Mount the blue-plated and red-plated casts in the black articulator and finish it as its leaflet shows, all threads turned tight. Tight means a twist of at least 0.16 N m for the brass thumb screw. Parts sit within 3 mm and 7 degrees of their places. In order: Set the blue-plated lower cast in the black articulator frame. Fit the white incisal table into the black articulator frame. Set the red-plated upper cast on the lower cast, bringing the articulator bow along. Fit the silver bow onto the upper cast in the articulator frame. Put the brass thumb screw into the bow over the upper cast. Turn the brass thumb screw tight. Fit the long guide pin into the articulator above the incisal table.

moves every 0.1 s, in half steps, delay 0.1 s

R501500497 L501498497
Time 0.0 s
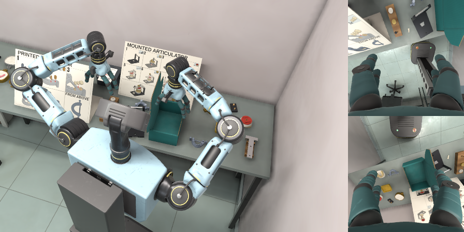C549 R517756482500600500413500549112t519434631i519566631m481566631r481434631e564715423 L439754508500600500587500450112t519566631i519434631m481434631r481566631e374728479

R501494496 L501494496
R501482496e500484500 L501482496e500482500
R501464496e500466500 L501464496e500464500
R501448497e499452503 L501448496e503450501
R501438497e496448501 L501438496e504442501
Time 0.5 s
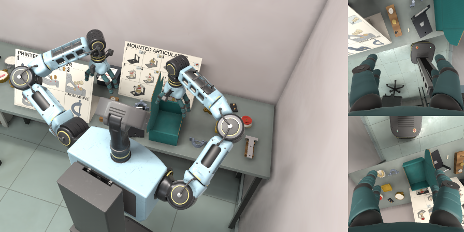C549 R517753482500600500413500549112t519434631i519566631m481566631r481434631e564712423 L439751508500600500587500450112t519566631i519434631m481434631r481566631e374725479

R501442497e496450501 L501440497e503446501
R501448496e498452501 L501448497e503450501
R501452496e501454502 L501452497e501452502
R501452497e501452502 L501452497e500450500
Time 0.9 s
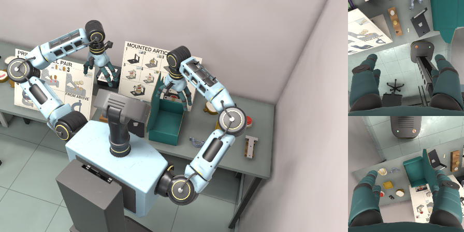C549 R517742482500600500413500549112t519434631i519566631m481566631r481434631e563703423 L439741508500600500587500450112t519566631i519434631m481434631r481566631e375716479

R501450497e499450503 L501448497e500448500
R501454497e501452502 L501454496e500452500
R501466496e503460501 L501466496e498462501
hold
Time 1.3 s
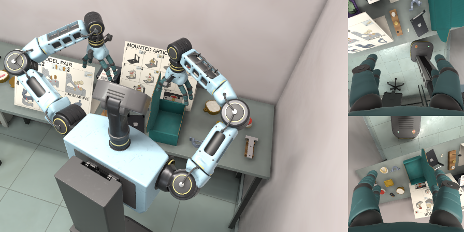C549 R517734482500600500413500549112t519434631i519566631m481566631r481434631e564694423 L439732508500600500587500450112t519566631i519434631m481434631r481566631e375707479

hold
hold
hold
hold
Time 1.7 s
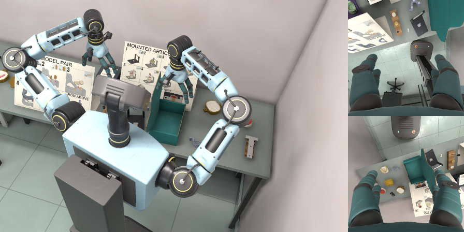C549 R517732482500600500413500549112t519434631i519566631m481566631r481434631e564691423 L439731508500600500587500450112t519566631i519434631m481434631r481566631e374704479

L504506499500492500500t500497500i500504500m500504500r500496500
L511520501499482498500t500488500i500512500m500512500r500488500e503510509
L521540508498466494500t500488500i500512500m500512500r500488500e503524516
L530560513497450491500t500489500i500511500m500511500r500489500e502536520
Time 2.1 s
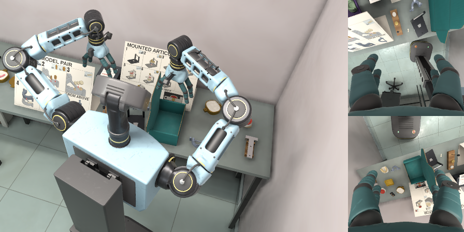C549 R517732482500600500413500549112t519434631i519566631m481566631r481434631e564691423 L440732509500600499589500454108t519562631i519438631m481438631r481562631e374705480

L540584519498430488500t500489500i500511500m500511500r500489500e499540517
L547602522499414485500t500489500i500511500m500511500r500489500e500534513
L554616522501402483500t500489500i500511500m500511500r500489500e502532512
L558620523505398482500t500489500i500511500m500511500r500489500e507526515
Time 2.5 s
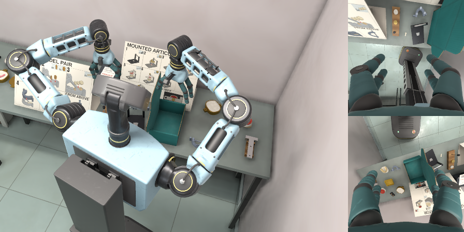C549 R517732482500600500413500549112t519434631i519566631m481566631r481434631e564691423 L446746512507600499599493492080t519547631i519451631m481451631r481549631e375711483

L559622525507396483500t500489500i500511500m500511500r500489500e513526521
L559624525510396484500t500488500i500511500m500511500r500489500
L559624525511394484500t500488500i500511500m500511500r500489500e537516536
L561624524516396484500t500495500i500511500m500511500r500488500e555512547
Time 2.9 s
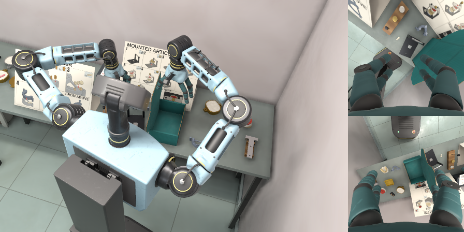C549 R517732482500600500413500549112t519434631i519566631m481566631r481434631e564691423 L457768518514599509583484553054t519534631i519463632m481463632r481537631e377715487

L560622522517398488500t500495500i500505500m500505500r500495500
L559616520518402490500i500506500m500506500r500495500
L554602518516414492500t500491498i500510497m500510497r500490497
L545584517515428495500t500498499i500502499m500502499r500498499
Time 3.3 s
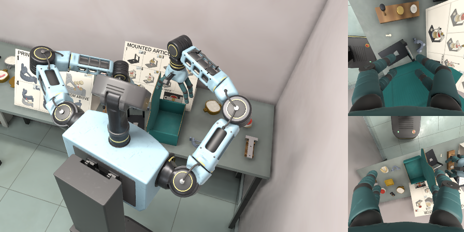C549 R517732482500600500413500549112t519434631i519566631m481566631r481434631e564691423 L467791523509596525534473590038t519527631i519472632m481472632r481528632e390716496

L533560510511448496500i500501500m500501500r500499500
L521538506508466498500t500503501
L511518503504482499500
Lm500499500e518498505
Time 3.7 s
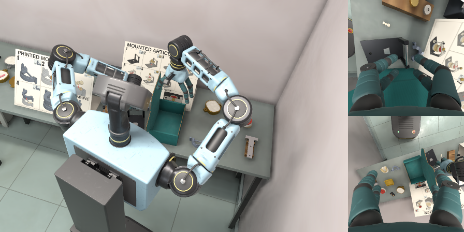C549 R517732482500600500413500549112t519434631i519566631m481566631r481434631e564691423 L474803526500594533499467594032t519524631i519476631m481476631r481525631e404719503

hold
L499498498
hold
hold
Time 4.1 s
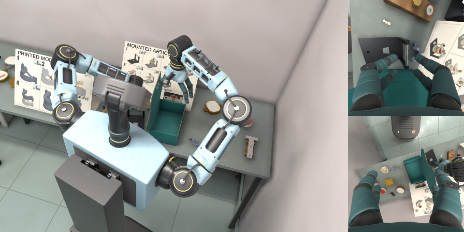C549 R517732482500600500413500549112t519434631i519566631m481566631r481434631e564691423 L474804526499594534496466594033t519525631i519475631m481475631r481525631e406719503

hold
L501498496
L501496496
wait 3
L500506500t500499500i500501500m500501500r500499500
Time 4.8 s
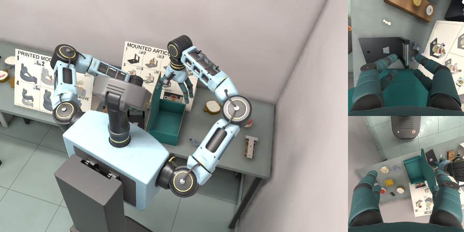C549 R517732482500600500413500549112t519434631i519566631m481566631r481434631e564691423 L474804526499594534496466594033t519525631i519475631m481475631r481525631e406719503

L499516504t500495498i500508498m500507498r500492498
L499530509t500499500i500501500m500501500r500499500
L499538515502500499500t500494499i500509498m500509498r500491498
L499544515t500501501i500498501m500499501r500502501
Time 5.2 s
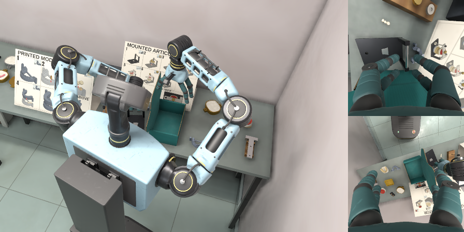C549 R517732482500600500413500549112t519434631i519566631m481566631r481434631e564691423 L474808527499594534496466594027t519523631i519479631m481478630r481521631e406720504

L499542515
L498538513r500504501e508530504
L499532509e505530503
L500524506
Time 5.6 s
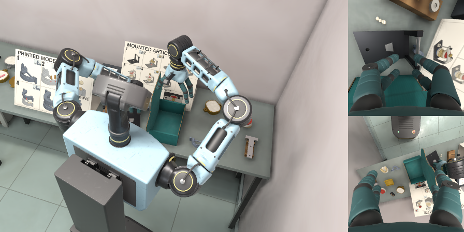C549 R517732482500600500413500549112t519434631i519566631m481566631r481434631e564691423 L474815530499594534496466594028t519523631i519478631m481478631r481522631e408724504

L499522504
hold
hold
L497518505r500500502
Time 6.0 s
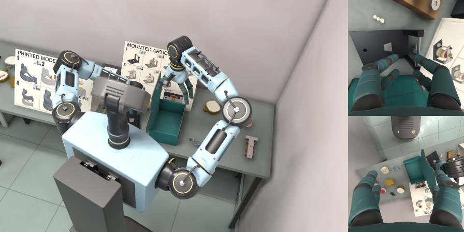C549 R517731481500600500413500549112t519434631i519566631m481566631r481434631e564691423 L474816531500593536496464593029t519523631i519478631m481478631r481523629e408727504

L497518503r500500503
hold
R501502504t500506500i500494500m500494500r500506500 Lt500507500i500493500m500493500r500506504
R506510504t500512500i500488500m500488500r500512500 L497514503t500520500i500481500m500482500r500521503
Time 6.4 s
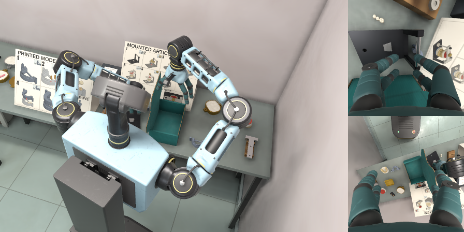C549 R517731481500600500413500549112t519434631i519566631m481566631r481434631e564691423 L474816531500593537496463593029t519523631i519477631m481477631r481523630e408727504

R515522506500498500500t500512500 L497506503t500526500i500474500m500474500r500533501
R529540505500494500500t500511500i500489500m500489500r500511500 L497492505t500520500r500534499
R545558502500492500500t500503501i500495501m500495501r500505501 L500466500496498501500r500527496
R560578497500490500500t500516501i500475501m500475501r500525501 L499438490r500505498
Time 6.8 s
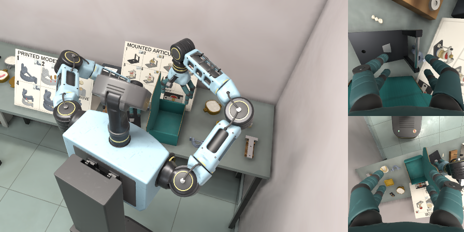C549 R521737483500600500412500547089t519448631i519553631m481553631r481447631e566693423 L474816532499594535496465594077t519548632i519454632m481454631r481554632e408727504

R574594495502488499500t500503500i500495500m500495500r500505500e548546480 L499420484r500493500
R583608496502486499500t500517499i500474498m500474498r500526498e549552477 L500404475r500489501
R587614501500484500500t500495498i500508498m500508498r500492498e547554476 L501394466
R587616503500484500500t500494499e542558480 L501384451
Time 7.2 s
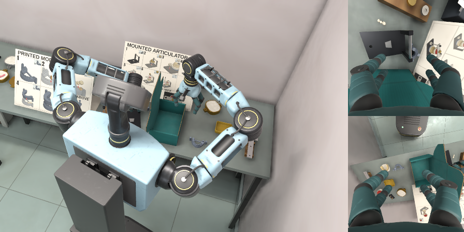C549 R534754483500600500408500540060t519460632i519536632m481536632r481464632e575701419 L474801529499594535495465594082t519549631i519451631m481451631r481552631e404722503

R587618503500486500500e537560479 L501380439
R589616502502486499500e530554482 L500376429
R589616500501486497500t500499500 L498374423
R589616500501486497500 L497376421e497448484
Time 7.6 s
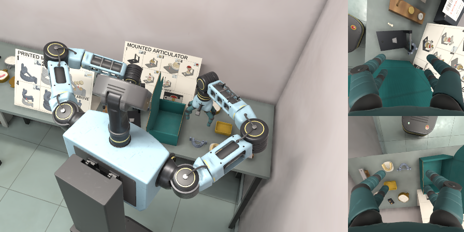C549 R550775484499600500405499531081t519451631i519548631m481548631r481452631e582711415 L474780519499594535495465594082t519549631i519451631m481451631r481550631e399714500

R587616503501486497500i500501500m500501500r500499500 L498380425
R585614504502486499500 L501394432
R583610504502486499500 L500412443
R575596503502488499500 L499436458
